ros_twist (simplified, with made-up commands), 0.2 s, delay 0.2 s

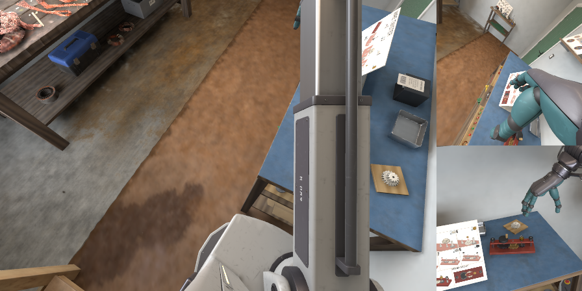R 657 346 1297, 0 0 -100, 100 0 0, 93, tips 15 -10 122, 21 103 119, 4 105 123, -13 105 119, -28 101 98. Base. Head 34 63. Camera 6 206 1663, 37 26 -89, 57 -82 0

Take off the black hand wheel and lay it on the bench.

twist: {linear: {x: 0.003, y: -0.002, z: -0.001}, angular: {x: 0.00, y: 0.00, z: 0.00}}
gripper: {position: 0.093}
thumb: {thumb_x: 0.000, thumb_y: 0.000, thumb_z: 0.000}
index: {index_x: 0.000, index_y: 0.000, index_z: 0.000}
middle: {middle_x: 0.000, middle_y: 0.000, middle_z: 0.000}
ring: {ring_x: 0.000, ring_y: 0.000, ring_z: 0.000}
little: {little_x: 0.000, little_y: 0.000, little_z: 0.000}
cmd_vel: {linear: {x: -0.059, y: 0.207}, angular: {z: -0.35}}
head: {pan: 0.00, tilt: 0.00}
